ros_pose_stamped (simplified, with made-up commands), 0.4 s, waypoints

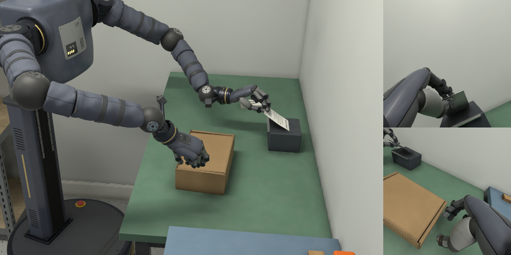R 625 -177 932, -11 29 -95, 94 35 0, 37, tips 15 21 124, 23 72 126, 6 72 125, -10 41 66, -21 39 59. L 741 231 937, 86 -3 -51, -51 -16 -85, 0, tips 15 -39 123, 24 -50 125, 6 -50 125, -9 -40 59, -21 -39 53. Base. Camera 1111 -1336 1785, -33 80 -50, 92 39 2
right_pose: {position: {x: 0.6249, y: -0.1768, z: 0.9325}, orientation: {x: -0.565, y: -0.811, z: -0.089, w: 0.128}}
right_gripper: {position: 0.0366}
right_thumb: {thumb_x: 0.0154, thumb_y: 0.0205, thumb_z: 0.1243}
right_index: {index_x: 0.0233, index_y: 0.0721, index_z: 0.1255}
right_middle: {middle_x: 0.0064, middle_y: 0.0721, middle_z: 0.1254}
right_ring: {ring_x: -0.0100, ring_y: 0.0406, ring_z: 0.0656}
right_little: {little_x: -0.0212, little_y: 0.0392, little_z: 0.0592}
left_pose: {position: {x: 0.7413, y: 0.2308, z: 0.9374}, orientation: {x: -0.657, y: 0.568, z: -0.388, w: 0.310}}
left_gripper: {position: 0.0000}
left_thumb: {thumb_x: 0.0152, thumb_y: -0.0389, thumb_z: 0.1229}
left_index: {index_x: 0.0235, index_y: -0.0496, index_z: 0.1249}
left_middle: {middle_x: 0.0059, middle_y: -0.0497, middle_z: 0.1246}
left_ring: {ring_x: -0.0094, ring_y: -0.0402, ring_z: 0.0588}
left_little: {little_x: -0.0210, little_y: -0.0392, little_z: 0.0531}
base: {forward: 0.0000, left: 0.0000, turn_left: 0.000}

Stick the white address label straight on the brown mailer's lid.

right_pose: {position: {x: 0.6290, y: -0.1714, z: 0.9330}, orientation: {x: -0.542, y: -0.827, z: -0.091, w: 0.118}}
right_gripper: {position: 0.0191}
right_thumb: {thumb_x: 0.0155, thumb_y: 0.0246, thumb_z: 0.1241}
right_index: {index_x: 0.0233, index_y: 0.0681, index_z: 0.1253}
right_middle: {middle_x: 0.0064, middle_y: 0.0683, middle_z: 0.1252}
right_ring: {ring_x: -0.0100, ring_y: 0.0396, ring_z: 0.0657}
right_little: {little_x: -0.0212, little_y: 0.0392, little_z: 0.0602}
left_pose: {position: {x: 0.7044, y: 0.1667, z: 0.9671}, orientation: {x: -0.642, y: 0.571, z: -0.400, w: 0.318}}
left_thumb: {thumb_x: 0.0167, thumb_y: -0.0508, thumb_z: 0.1183}
left_index: {index_x: 0.0215, index_y: -0.0426, index_z: 0.1219}
left_middle: {middle_x: 0.0053, middle_y: -0.0424, middle_z: 0.1205}
left_ring: {ring_x: -0.0104, ring_y: -0.0418, ring_z: 0.0558}
left_little: {little_x: -0.0206, little_y: -0.0396, little_z: 0.0522}
